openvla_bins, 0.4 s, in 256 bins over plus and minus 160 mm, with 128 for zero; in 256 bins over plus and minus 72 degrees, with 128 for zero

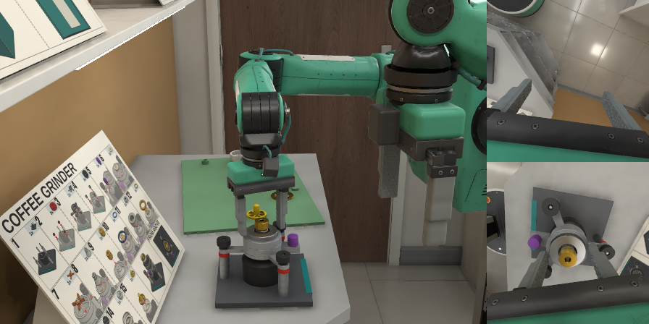R 33 113 1031, 3 94 34, -94 14 -30, 63. L 177 49 608, 3 94 34, 13 33 -93, 110. Camera 1457, -3 -94 -34

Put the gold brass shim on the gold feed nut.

135 87 163 128 127 128 147 128 128 128 128 128 128 255
